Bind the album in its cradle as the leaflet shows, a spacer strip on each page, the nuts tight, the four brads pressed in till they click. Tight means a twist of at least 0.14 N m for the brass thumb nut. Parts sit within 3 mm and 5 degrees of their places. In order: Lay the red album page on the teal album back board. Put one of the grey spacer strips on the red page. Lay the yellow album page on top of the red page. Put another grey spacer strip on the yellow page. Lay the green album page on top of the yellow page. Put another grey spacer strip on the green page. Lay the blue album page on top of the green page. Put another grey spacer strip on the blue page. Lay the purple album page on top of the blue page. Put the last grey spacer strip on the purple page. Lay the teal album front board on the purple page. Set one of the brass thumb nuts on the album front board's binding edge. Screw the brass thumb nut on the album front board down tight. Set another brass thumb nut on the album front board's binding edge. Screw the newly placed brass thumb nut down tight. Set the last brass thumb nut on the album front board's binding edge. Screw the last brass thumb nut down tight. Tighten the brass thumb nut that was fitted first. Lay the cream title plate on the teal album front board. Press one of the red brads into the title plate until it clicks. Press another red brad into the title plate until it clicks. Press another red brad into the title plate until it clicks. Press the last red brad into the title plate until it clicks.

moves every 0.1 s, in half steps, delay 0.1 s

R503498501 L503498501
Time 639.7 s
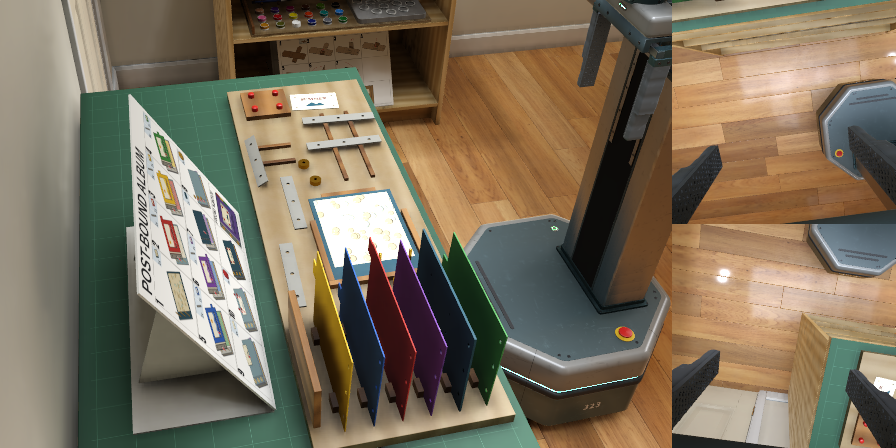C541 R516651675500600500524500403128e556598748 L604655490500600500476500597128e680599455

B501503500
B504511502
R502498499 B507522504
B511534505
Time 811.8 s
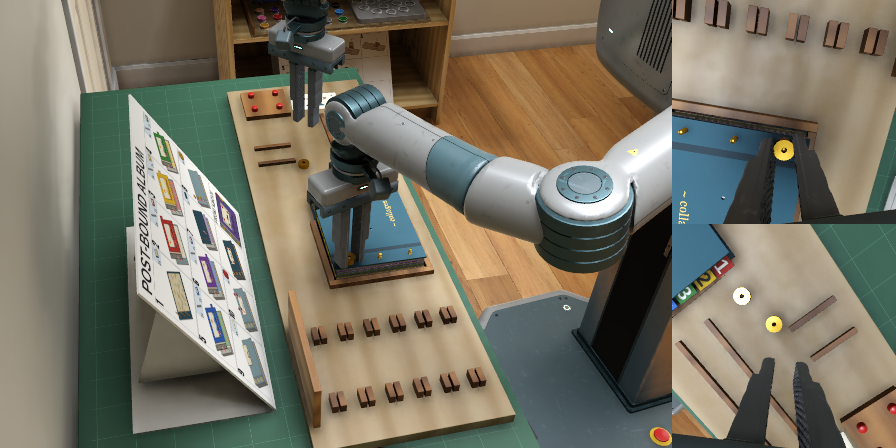C541 R494706554500600500415500553020e523638634 L513716473500600499406500467019e575640415

L503498501500658500500
L503498501500658500500
L503498501500656500500
L503498501500656500500
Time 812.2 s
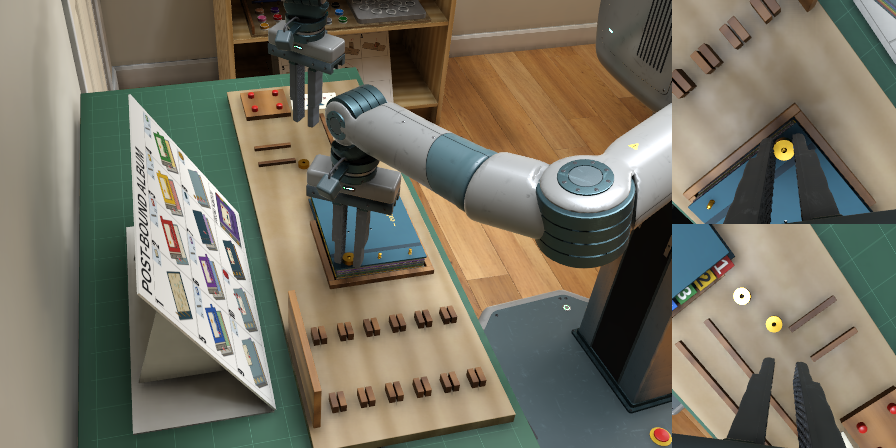C541 R494706554500600500415500553020e523638634 L513716473499600500413500550019e575637415

L503498501500656500500
L503498501500656500500
L503498501500656500500
L503498501500656500500
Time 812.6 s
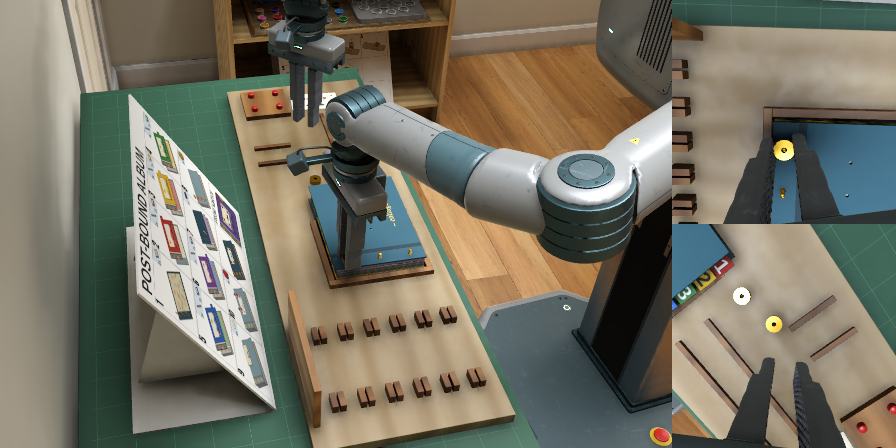C541 R494706554500600500415500553020e523638634 L513716473500600500481500598019e575636415

L503498501500652500500
L503498501498614501500
L503498501498568501510
L503498501500530500508
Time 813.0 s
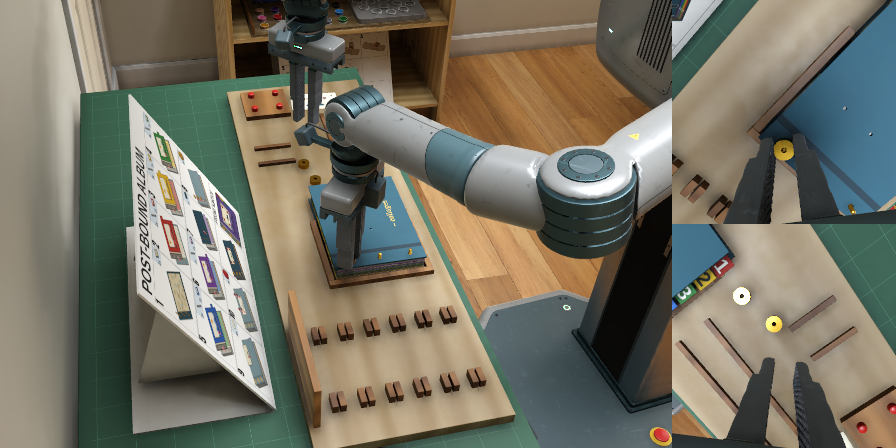C541 R494706554500600500415500553020e523638634 L513716473500600501553500585021e574634415

L502498499500506500500
L502498499500460500500e495498506
L502498499500412500500
L502498499500372500500
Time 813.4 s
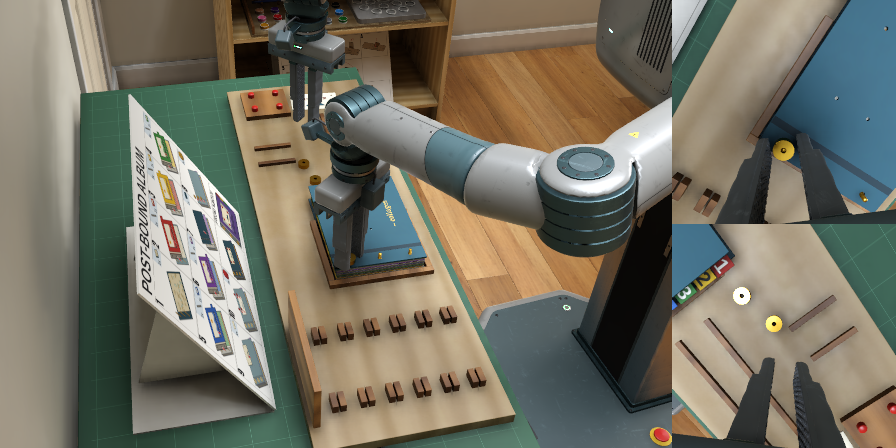C541 R494706554500600500415500553020e523638634 L513716473500600500550500586027e574634415

L502498499500354500500
L503498498500346500500
L504498499500344500500
L503498501500344500500
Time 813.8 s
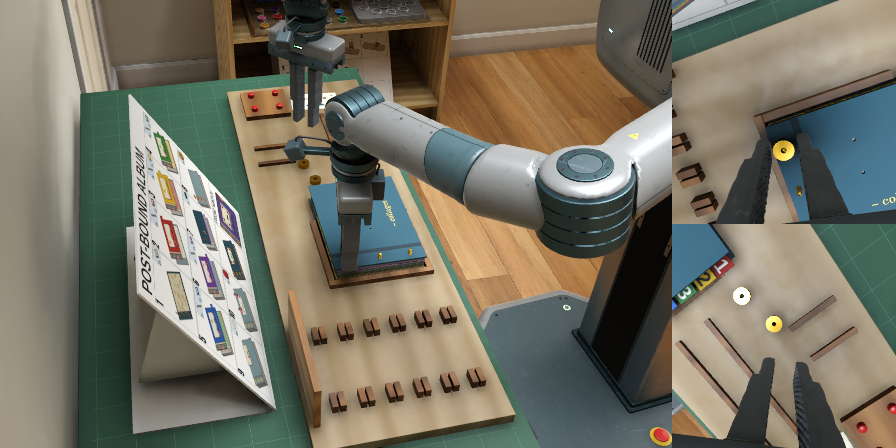C541 R494706554500600500415500553020e523638634 L513716473500600500475500597027e575636415

L503498501500344500500
L502498499500344500500
L502498499500344500500
L502498499500344500500
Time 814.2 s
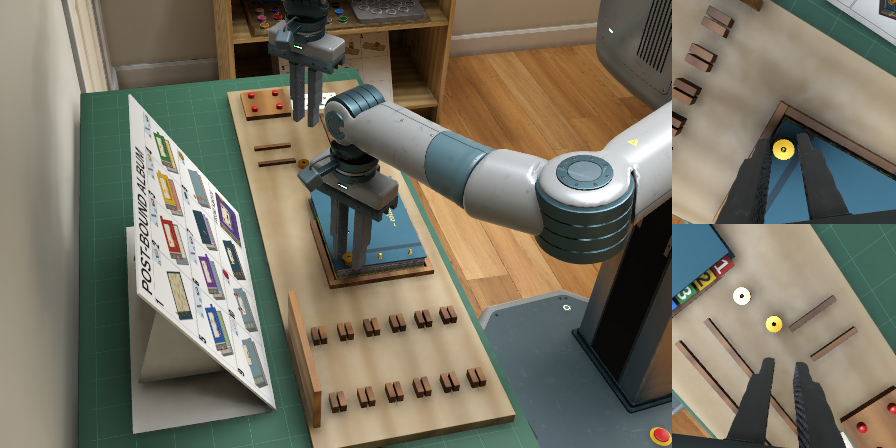C541 R494706554500600500415500553020e523638634 L513716473500600500410500544027e575638415

L503498501500344500500
L503498501500344500500
L503498501498344501500
L504500499498344501500e499514506
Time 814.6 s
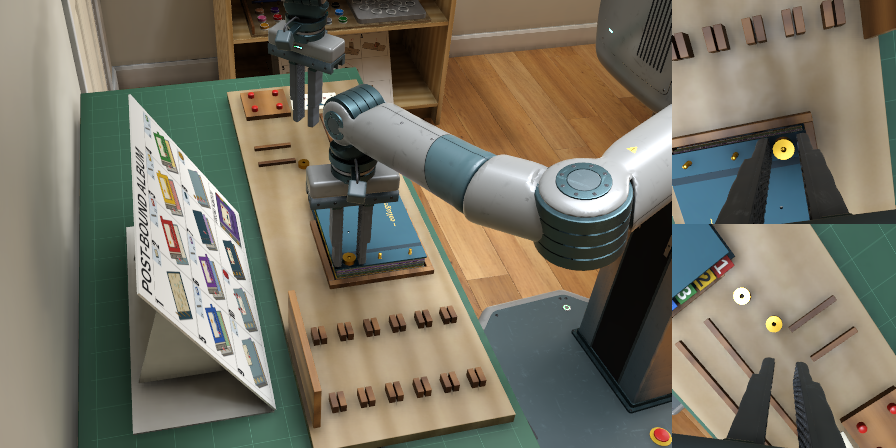C541 R494706554500600500415500553020e523638634 L513716473501600500408501462027e575641416

L503500501498344501500
L502498499501344502500
L502498499501342502500
L503498498500342500500
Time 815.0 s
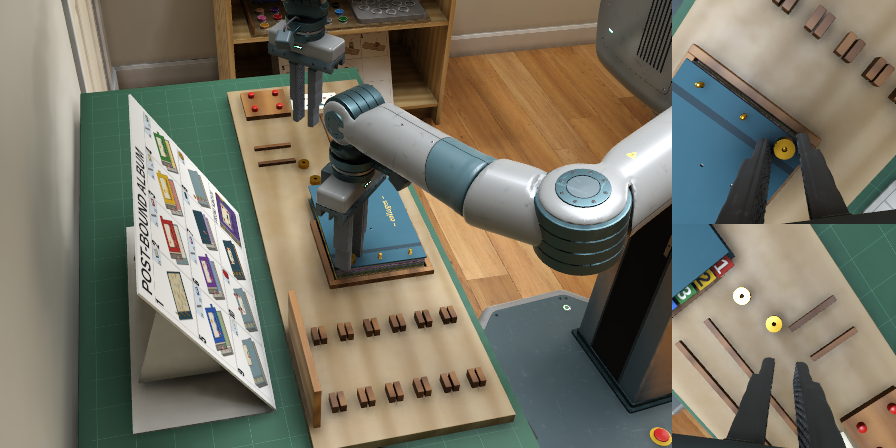C541 R494706554500600500415500553020e523638634 L513716473500600500468500405027e576643416

L503498501500344500500
L503498501500344500500
L503498501500344500500
L503498501500344500500
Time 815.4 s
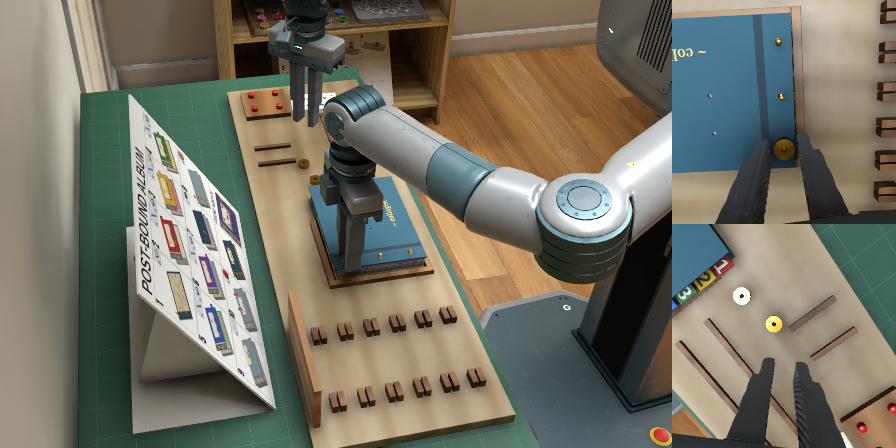C541 R494706554500600500415500553020e523638634 L513716473500600500551500414027e576647416

L502498499500344500500e500520507
L502498499500344500500
L502498499500344500500
L502498499500344500500
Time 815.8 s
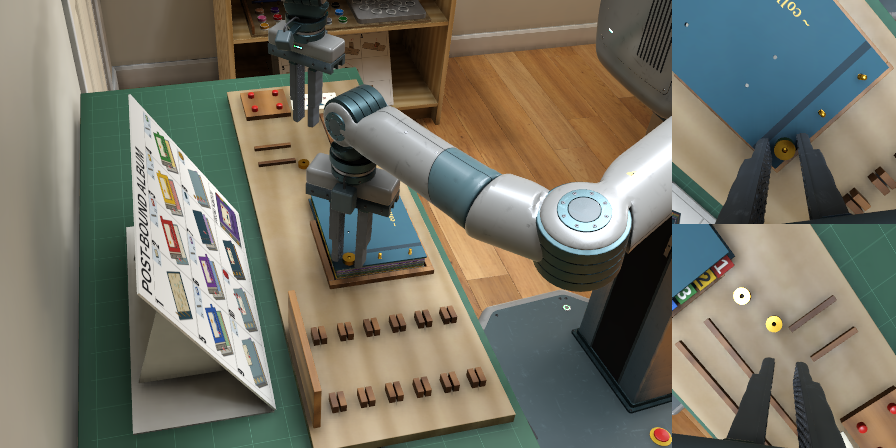C541 R494706554500600500415500553020e523638634 L513716473500600501598500482027e577650417

L503498501500372500500
L504500499499418498473
hold
hold
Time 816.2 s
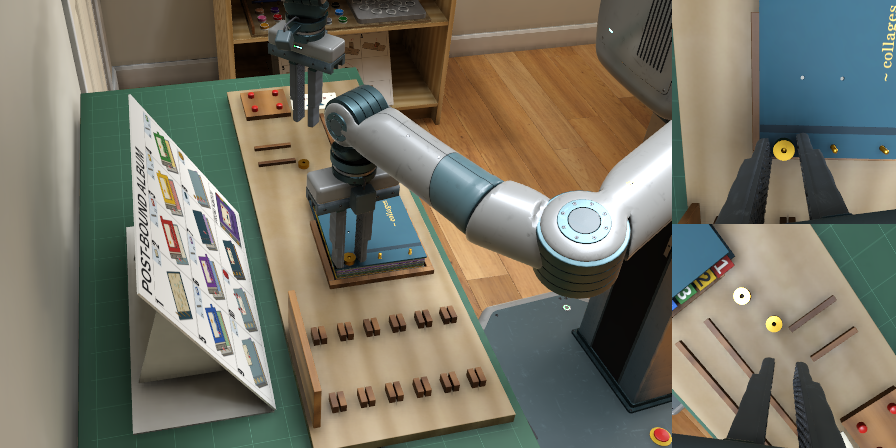C541 R494706554500600500415500553020e523638634 L513716473500600501589500545020e578653417

hold
hold
hold
L502498499501548502500
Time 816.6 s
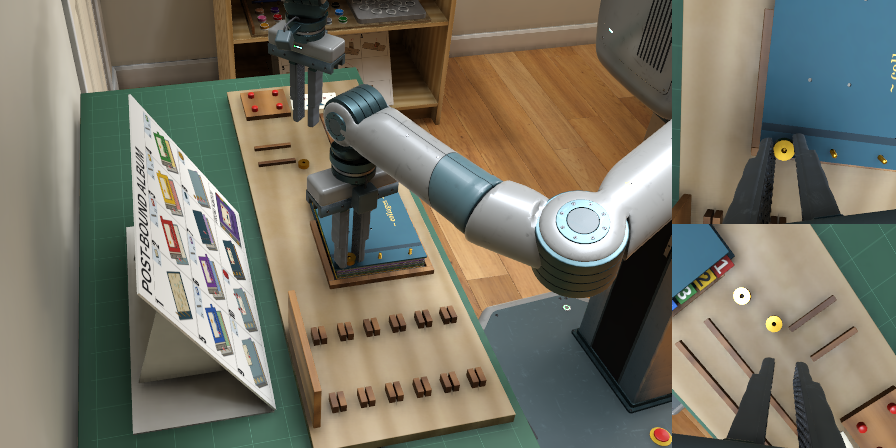C541 R494706554500600500415500553020e523638634 L513716473500600500588500548019e577653418

L502498499501594502500
L502498499500632500500
L502498499500646500500
L502498499500652500500
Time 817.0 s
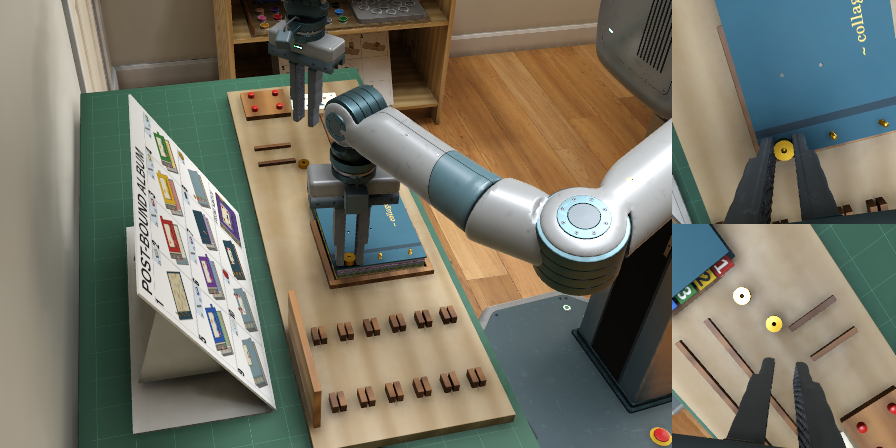C541 R494706554500600500415500553020e523638634 L513716473501600500600499492019e577650417

L502498499501654502500
L502498499501654502500
L502498499501654502500
L502498499500654500500
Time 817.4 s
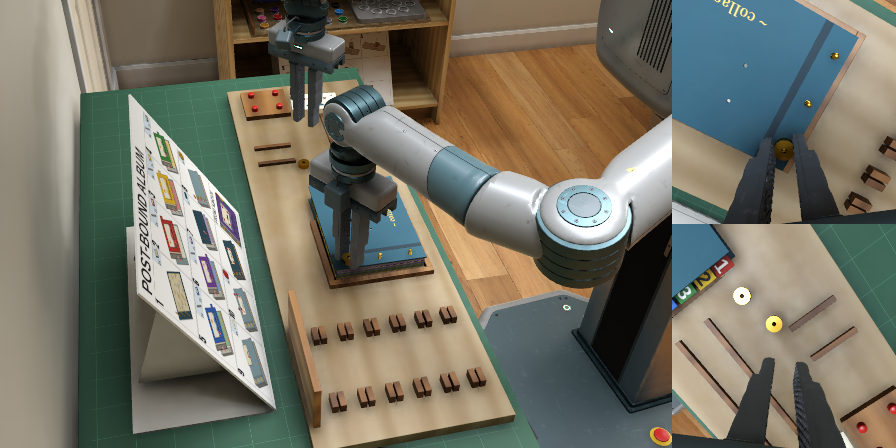C541 R494706554500600500415500553020e523638634 L513716473501600500560500420019e576647416

L502498499500654500500
L502498499501654502500
L501498502501654502500
L501498502501654502500e494474499
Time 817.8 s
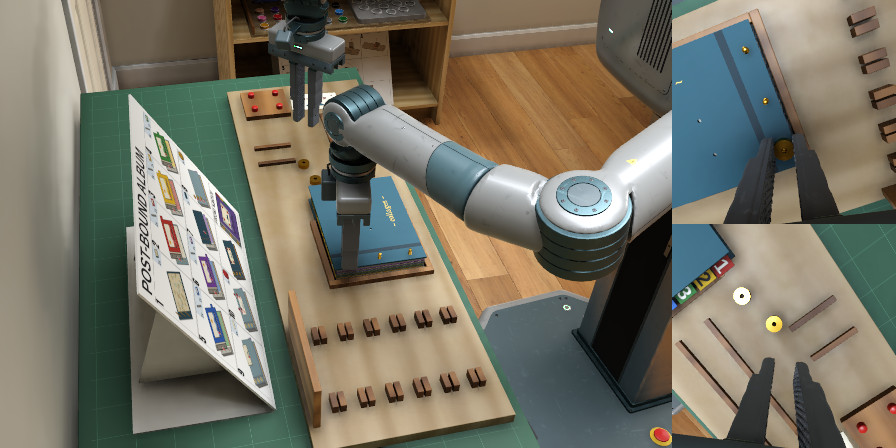C541 R494706554500600500415500553020e523638634 L513716473501600500481500402019e576644416

L501498502500656500500
L501498502500656500500
L501498502500656500500
L503498501500656500500
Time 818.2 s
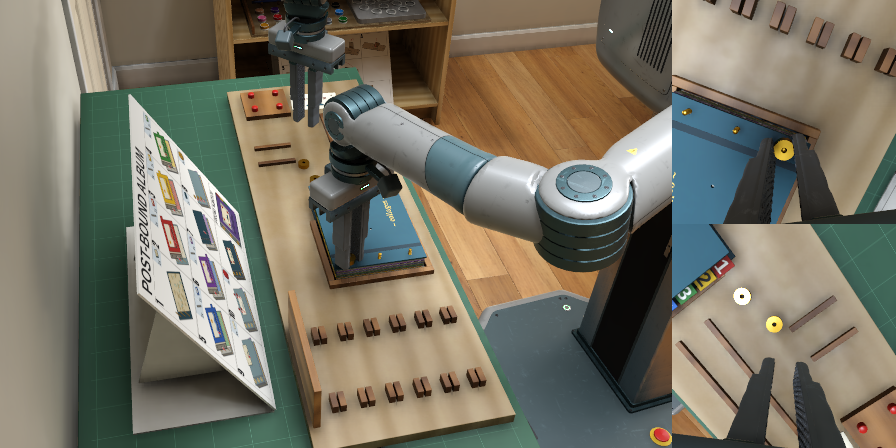C541 R494706554500600500415500552020e523638634 L513716473501600499414500449019e575640416

L503498501501656502500
L503498501500656500500
L503498501500654500500
L503498501500654500500
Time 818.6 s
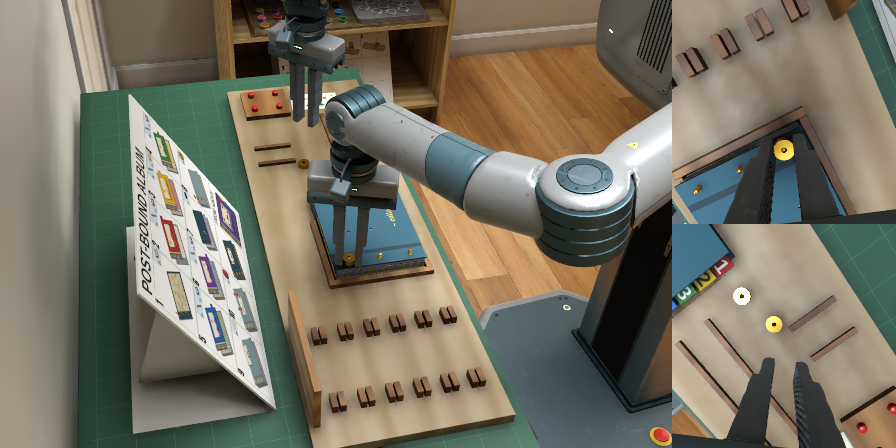C541 R494706554500600500415500553020e523638634 L513716473500600499405500530019e575637415

L503498501500656500500
L503498501500656500500
L503498501500648500500
L503498501500610500500
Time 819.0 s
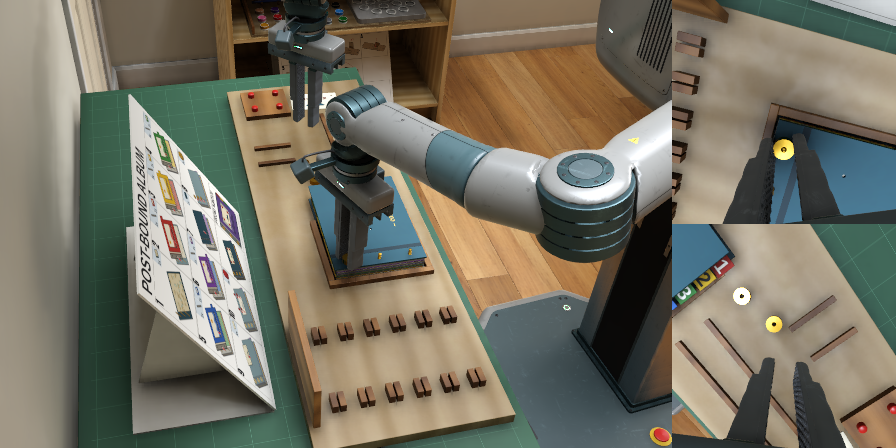C541 R494706554500600500415500553020e523638634 L513716473499600500458500591020e575636415

L500498500500564500500
hold
hold
hold
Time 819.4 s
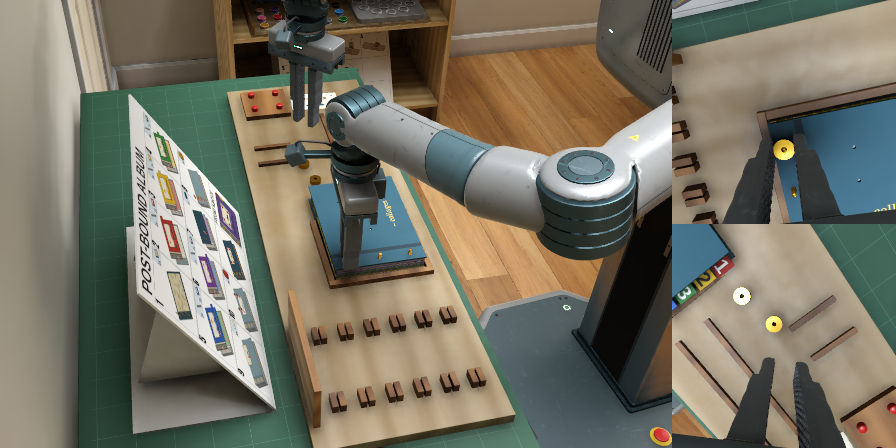C541 R494706554500600500415500553020e523638634 L513716473500600500485500599020e574635415

hold
L503498501500530500500
L503498501500554500500
L503498501500552500500
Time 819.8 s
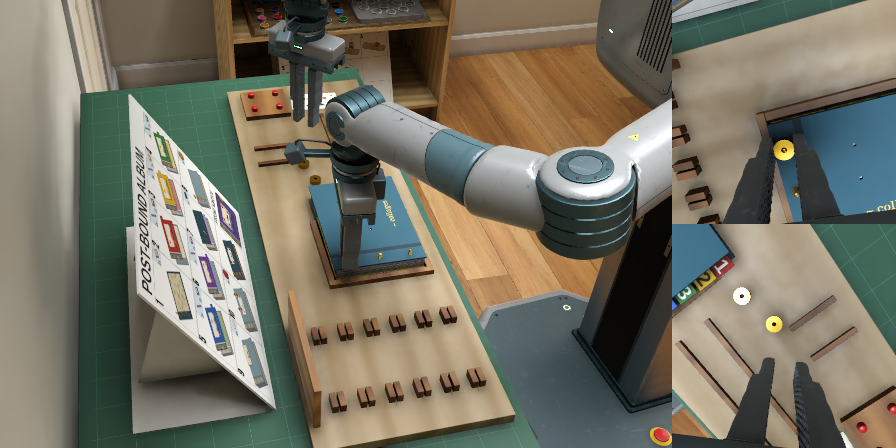C541 R494706554500600500415500553020e523638634 L513716473500600500497500600019e574635415

hold
L503498501500516500500
hold
hold
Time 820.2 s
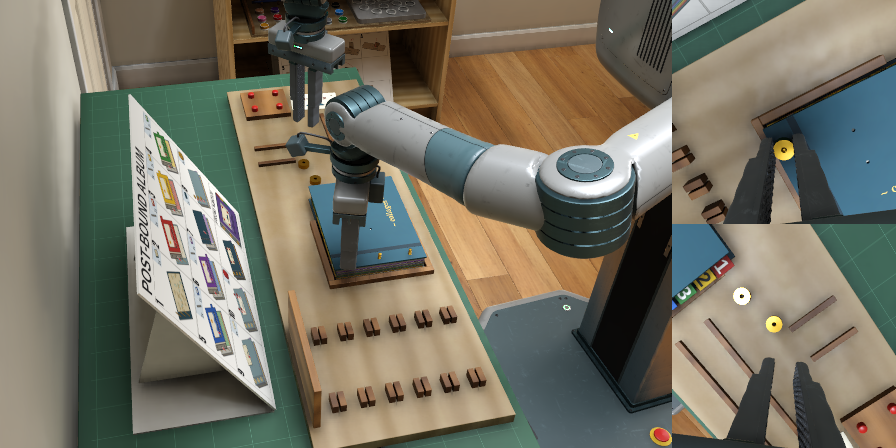C541 R494706554500600500415500553020e523638634 L513716473500600500510500599019e574635415

hold
L503498501500530500500
L503498501500554500500
L503498501500554500500
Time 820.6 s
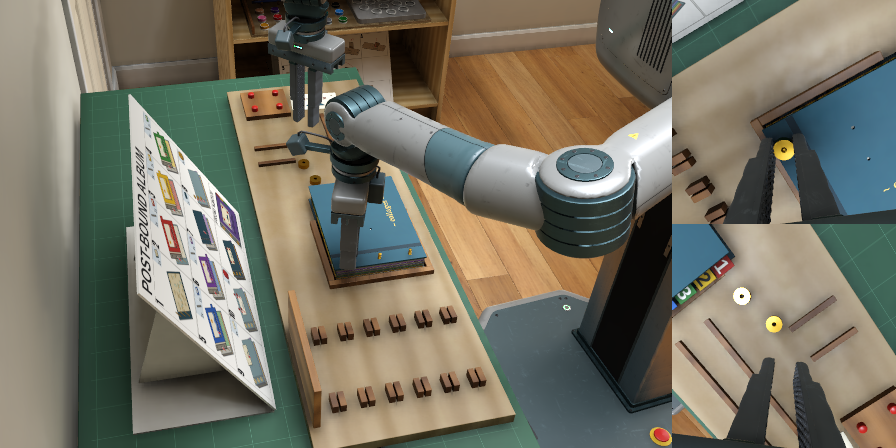C541 R494706554500600500415500553020e523638634 L513716473500600500521500598020e574635415

hold
hold
hold
hold
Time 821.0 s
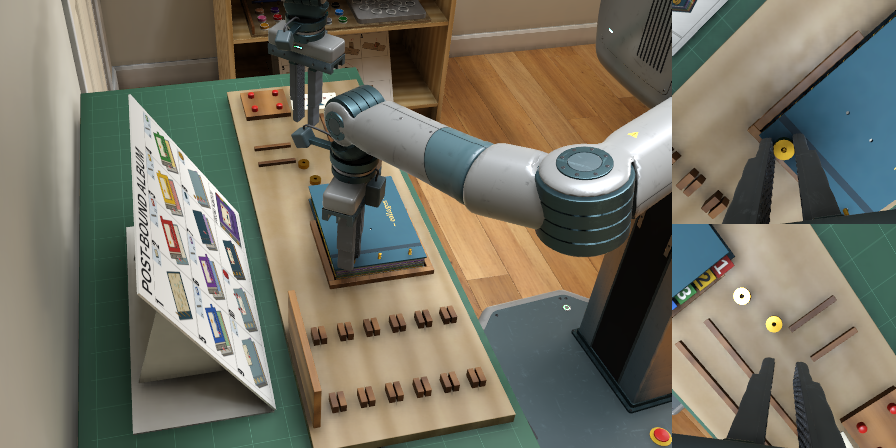C541 R494706554500600500415500553020e523638634 L513716473500600500535500594020e574634415

hold
R502500496500478500514 L503498501500502500510
R502506492500454500500 L503494501500502500509
R500512483500420500500 L503476501
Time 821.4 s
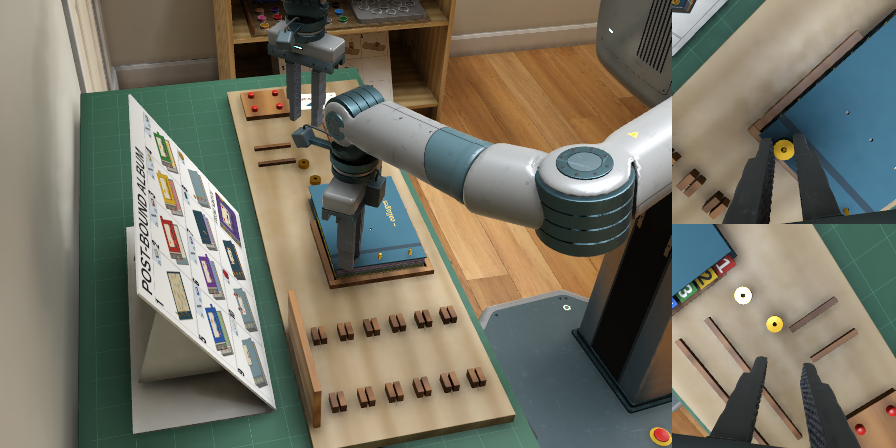C541 R494706554500600500410501544034e523638634 L513716473500600500536500593029e574634415

R500518478501392502500 L503450498501498502500
R501522473501374502500 L508416490501488502500
R501522473500364500500 L516392477500478500500
R501522473500362500500 L532386451500462500500
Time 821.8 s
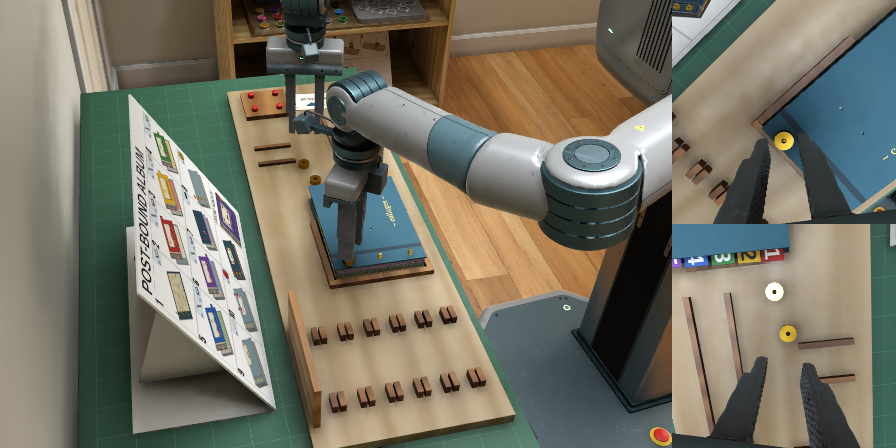C541 R494709550500600500401500483034e522639630 L514706472500600500532500595029e575629413

R501522473500362500500e490498471 L549392426500448500500e552436438
R501522473498364501500 L565402404500436500500
R499520474500372500500 L574410392502430499500
R500516478500396500500 L578414384502428499500
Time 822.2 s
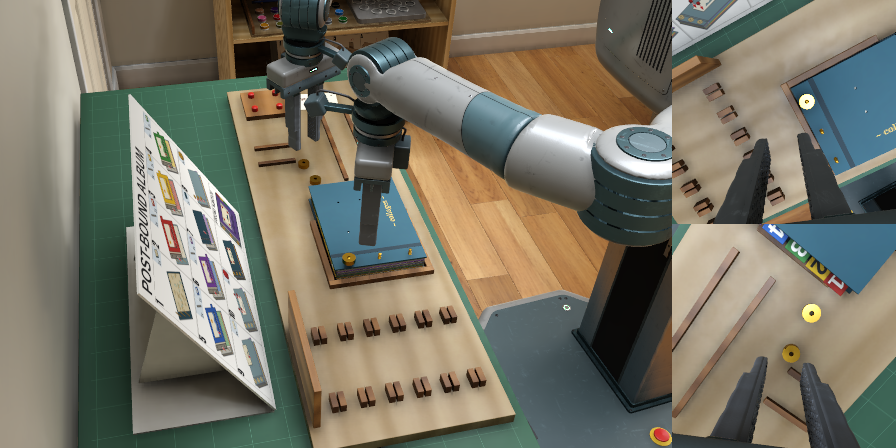C541 R493713546500600500439500421034e520638626 L522690459499600500501500600029e586619402

R501512484500424500500 L578416384501426497500
R502506492500454500500 L576418385499428498500
L574422392499430498500
L560434411499444498500
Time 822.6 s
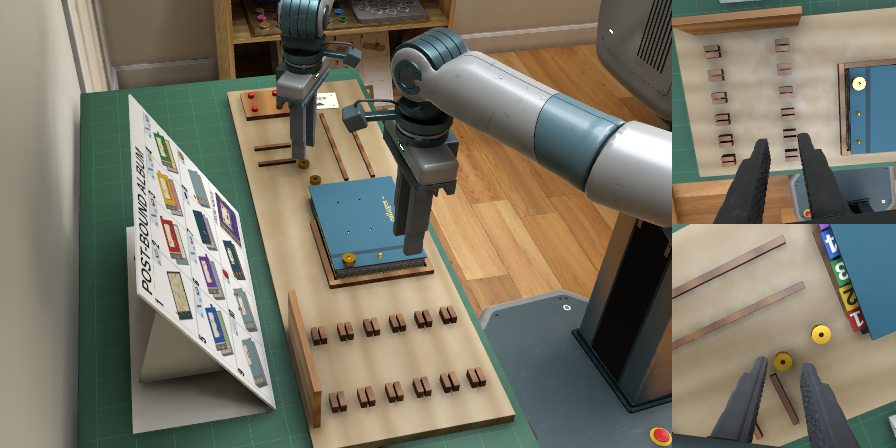C541 R493715544500600500469500405034e520639624 L534677441499600500462500593029e602613390

L547452434501458497500
L527472462501476497500
L515486483
R501500502
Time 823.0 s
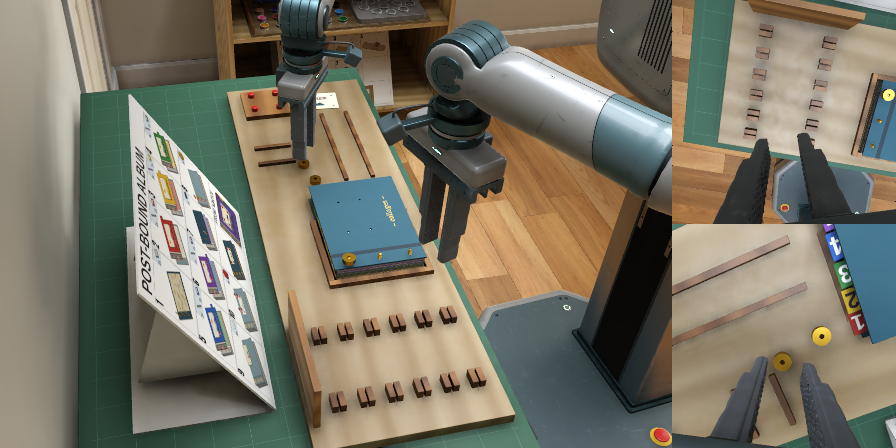C541 R493715544500600500470500405034e520639624 L539671432500600500446500584029e610611385

hold
hold
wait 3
R499498503
hold
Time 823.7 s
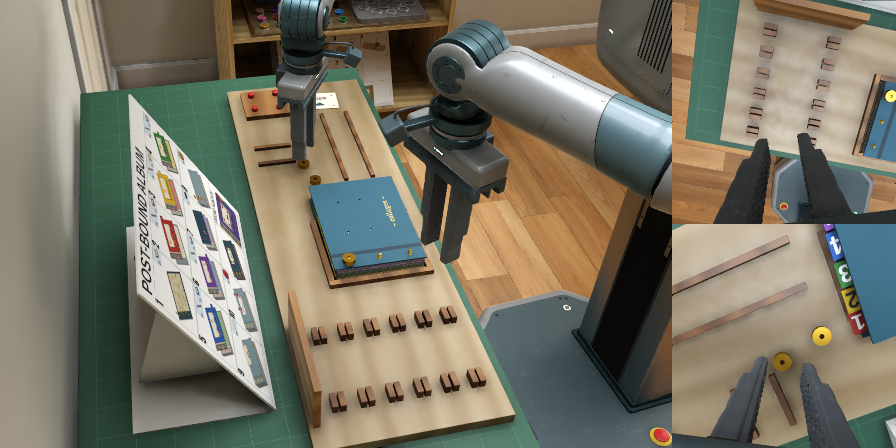C541 R493715544500600500469500405034e520639624 L539671432500600500446500584029e610611385

hold
hold
R504514502
R504528502
R504542502
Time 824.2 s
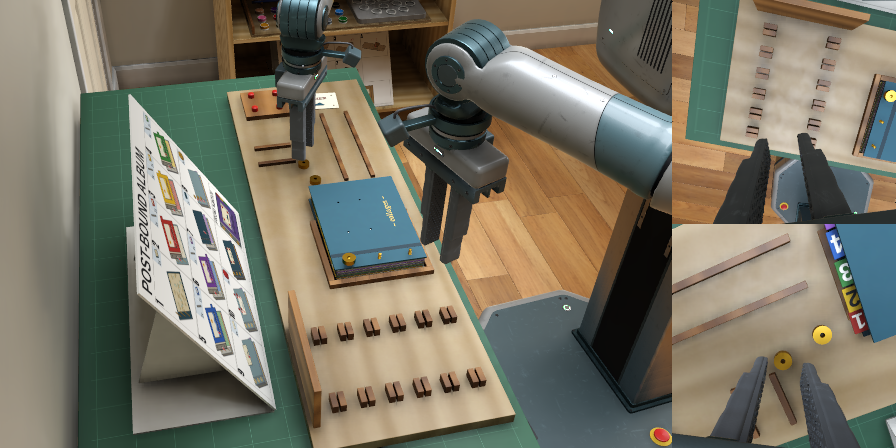C541 R493716544500600500469500405034e520640624 L539671432500600500446500584029e610611385

R502544503
R502536503
R502522503
hold
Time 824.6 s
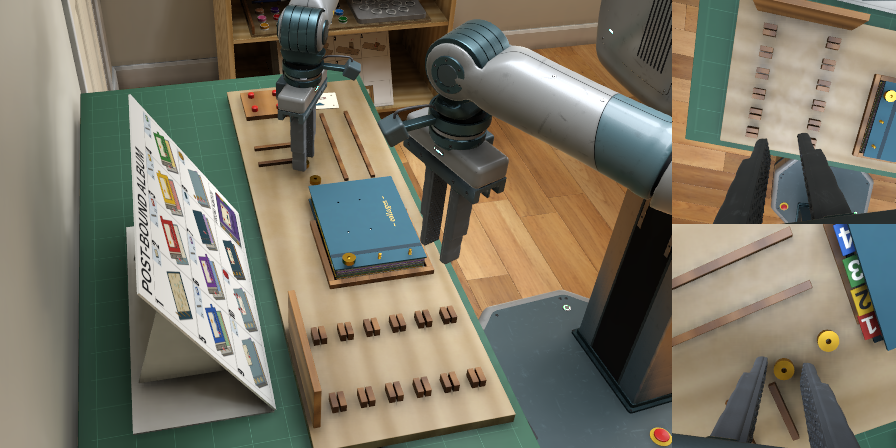C541 R493723544501600500469501405034e520643624 L539671432500600500446500584029e610611385

R501502502
hold
R501500502500500500466
hold
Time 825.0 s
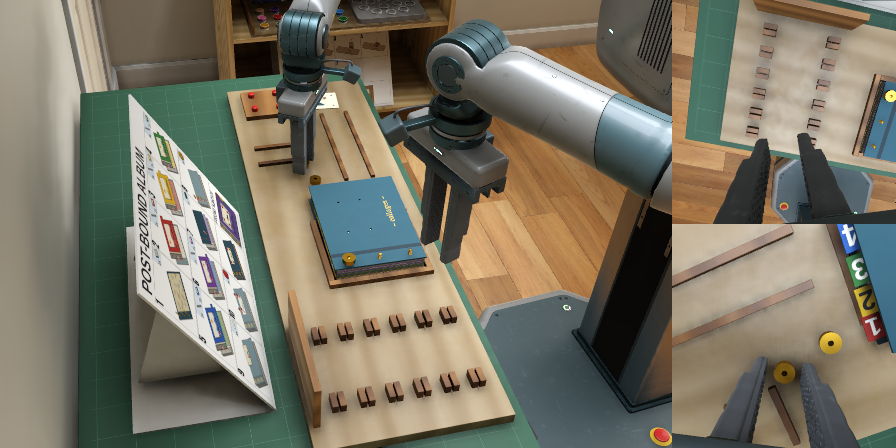C541 R493724544500600500469500405034e520643624 L539671432500600500446500584029e610611385

hold
R503498501
hold
hold
R503476501498496501500
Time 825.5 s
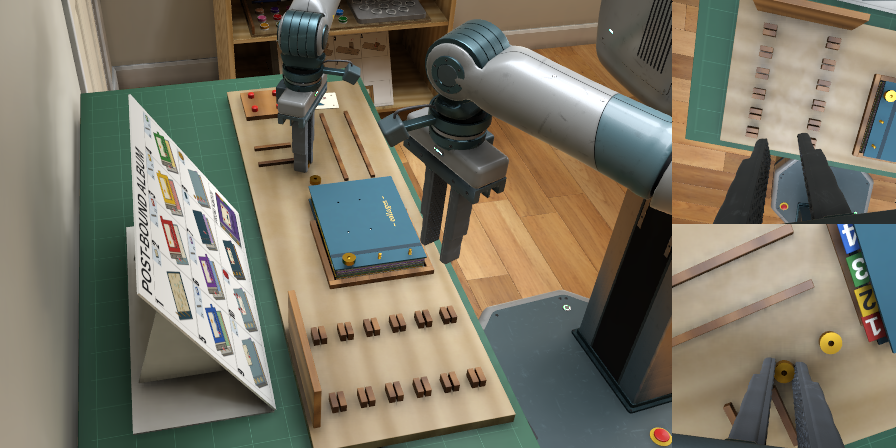C541 R493724544501600500469500405019e520643624 L539671432500600500446500584029e610611385

R503452498498488501500
R511424488500476500500
R523412470500460500500
R544424441502442499500
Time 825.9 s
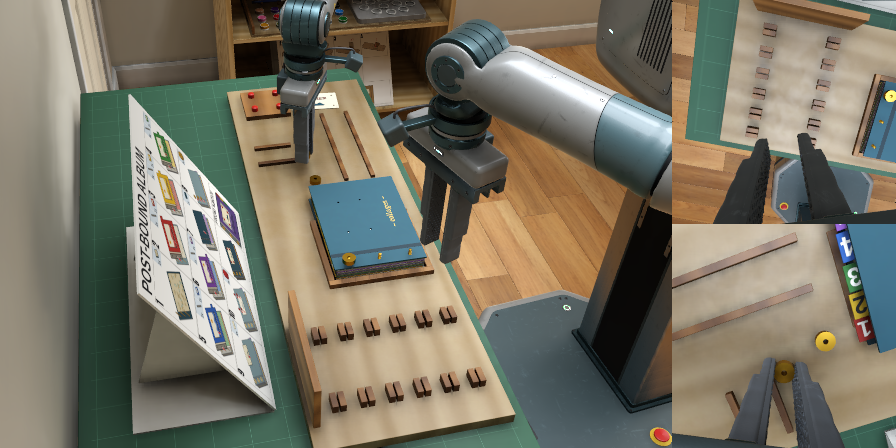C541 R495715542500600500480500402019e520639624 L539671432500600500446500584029e610611385

R559446413500424500500
R576468392500412500500
R581480381500406500500
R588486377500404500500e483490383
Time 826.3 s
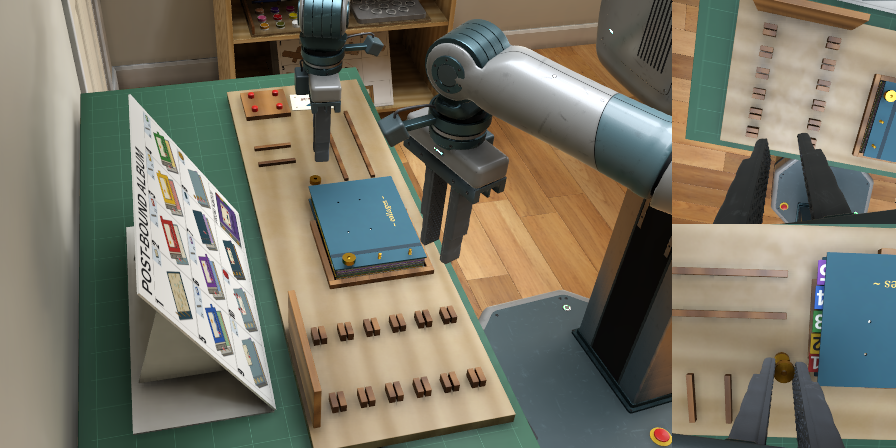C541 R505708527500600500524500403019e516635611 L539671432500600500446500584029e610611385

R588486377500404500500
R590486376500404500500
R588488377500404500500
R588488374499404498500
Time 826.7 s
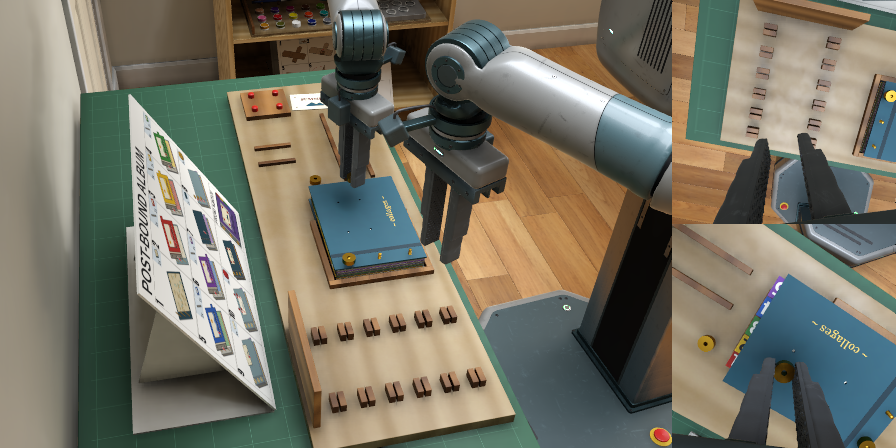C541 R518706507500600501570501429019e515634592 L539671432500600500446500584029e610611385

R587488375497404499500
R585488379497406499500
R580488387498410501500
R566490409498428501500
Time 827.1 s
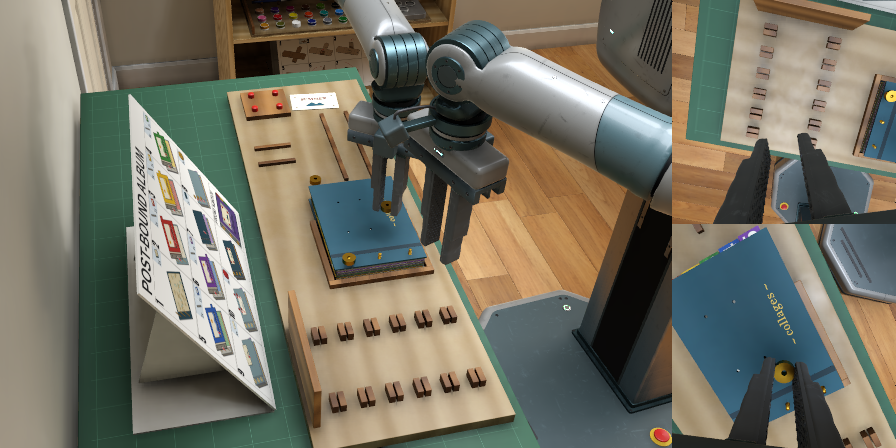C541 R531704487500600500596500473019e517632571 L539671432500600500446500584029e610611385

R550492435498446501500
R528494464
R514496485
R506498498500494500500
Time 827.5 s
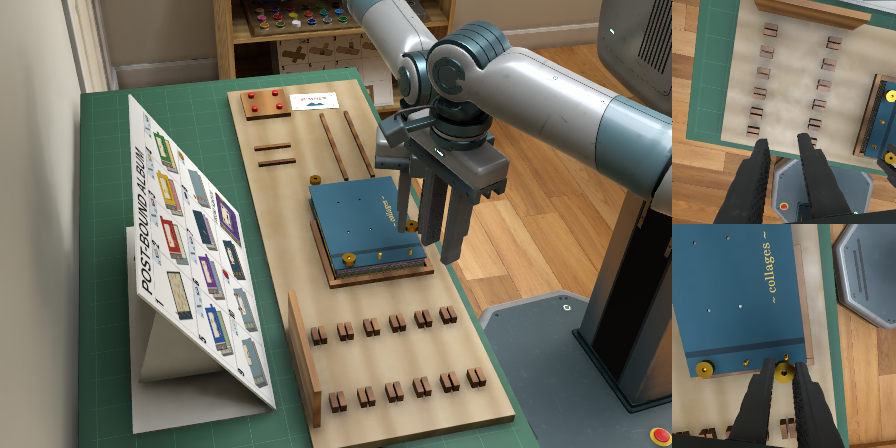C541 R537704479500600500600500496019e519632562 L540671432500600500446500584029e610611385

R503498501
hold
hold
R502512503500494500500
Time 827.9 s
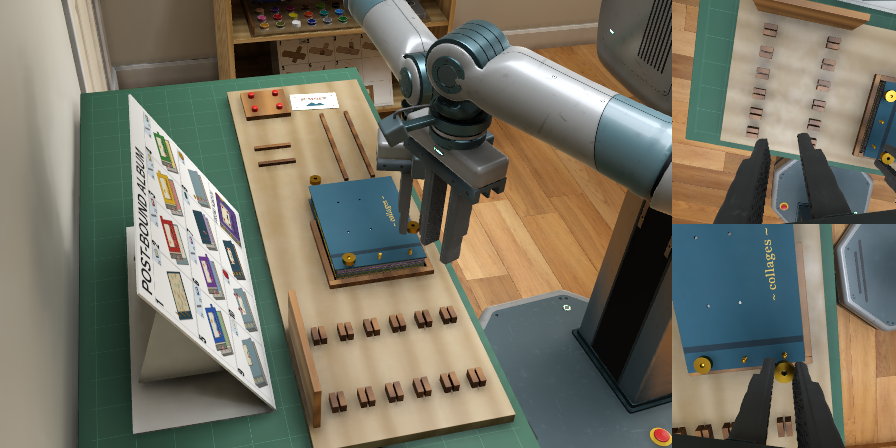C541 R537704478500600500600500497019e520632561 L539671432500600500446500584029e610611385

R502526503500488500500
R502544503500482500500
R501552502500480500500
R501548502498484501500
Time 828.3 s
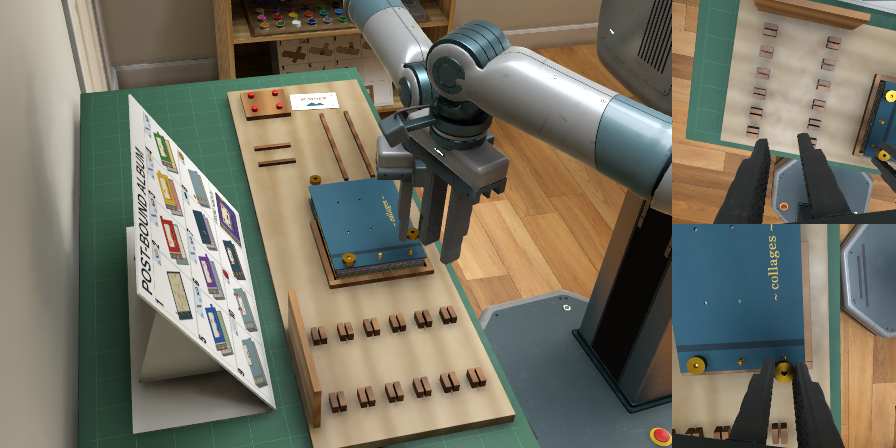C541 R537709479500600501600500505019e520635561 L539671432500600500446500584029e610611385

R501538502
R502526503
R502516503
hold
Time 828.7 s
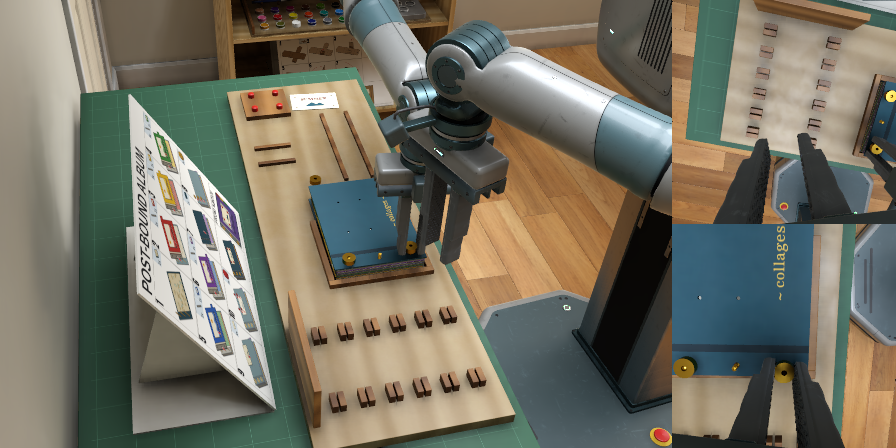C541 R538715479500600500600500509019e520638561 L539671432500600500446500584029e610611385

hold
hold
R501500502500548500500
R501500502500596500500
